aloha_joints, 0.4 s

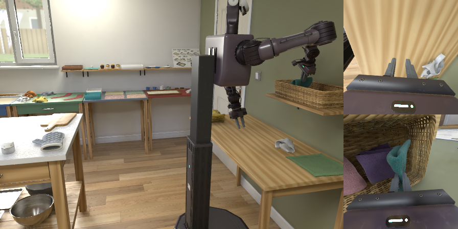R joints 110 28 -106 93 -49 13 -12, 577 24 461, 26 49 -83, 2 86 51, 8. L joints 43 68 -109 126 -12 -46 19, 254 174 121, 26 -17 -95, 97 3 26, 26. Torso joints 932. Base. Camera -589 -1359 676, 21 94 -27, 98 -22 0
[0.742, 1.184, -1.897, 2.205, -0.209, -0.795, 0.331, 0.24, 1.919, 0.489, -1.842, 1.621, -0.847, 0.229, -0.211, 0.08, 0.932, 0.000, 0.000, 0.000]

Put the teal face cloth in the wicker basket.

[0.742, 1.185, -1.897, 2.204, -0.209, -0.795, 0.331, 0.24, 1.884, 0.587, -1.849, 1.667, -0.798, 0.226, -0.259, 0.05, 0.932, 0.000, 0.000, 0.000]
